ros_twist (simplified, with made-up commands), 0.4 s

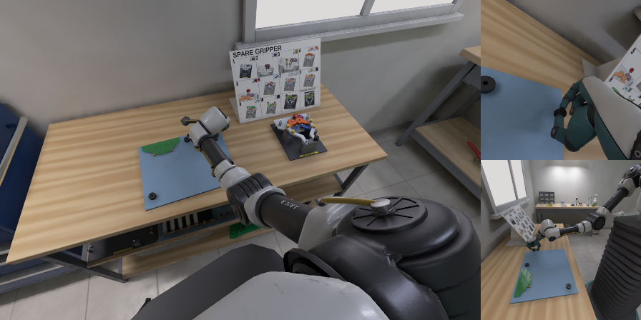R 642 -284 830, 4 -2 -100, 84 -54 4, 4, tips 18 32 106, 18 60 108, 7 44 67, -10 40 59, -21 39 54. Base. Head -31 53. Camera 61 -42 1494, 51 -31 -80, -52 -85 0

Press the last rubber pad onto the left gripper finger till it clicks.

twist: {linear: {x: -0.005, y: -0.007, z: 0.002}, angular: {x: 0.00, y: 0.00, z: -0.01}}
gripper: {position: 0.000}
thumb: {thumb_x: 0.000, thumb_y: 0.000, thumb_z: 0.000}
index: {index_x: 0.000, index_y: 0.000, index_z: 0.000}
middle: {middle_x: 0.000, middle_y: 0.003, middle_z: -0.006}
ring: {ring_x: -0.002, ring_y: 0.004, ring_z: -0.005}
little: {little_x: -0.001, little_y: 0.002, little_z: -0.003}
cmd_vel: {linear: {x: 0.000, y: 0.000}, angular: {z: 0.000}}
head: {pan: 0.00, tilt: 0.00}
